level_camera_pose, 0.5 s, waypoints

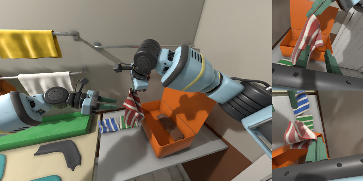R -14 210 399, -23 82 52, -22 -57 80, 2. L -102 258 339, 92 32 24, 25 1 -97, 37. Base. Head -5 29. Camera 1350, 0 48 88, 100 0 0
R496552350477582552478443580002 L474564335592532524525501403037 B500500500 E500500

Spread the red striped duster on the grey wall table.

R496552350477582552478443580000 L481567337592532524525501403034
